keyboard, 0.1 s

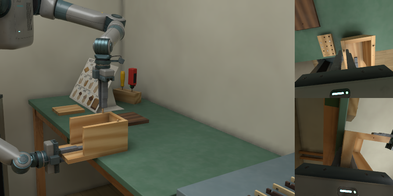R -249 590 1393, 85 0 53, 0 -100 0, 18. L -186 420 1520, 0 100 1, 54 1 -84, 17. Base. Camera 599, 1 25 97, 100 -3 0

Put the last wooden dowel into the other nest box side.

R> x18
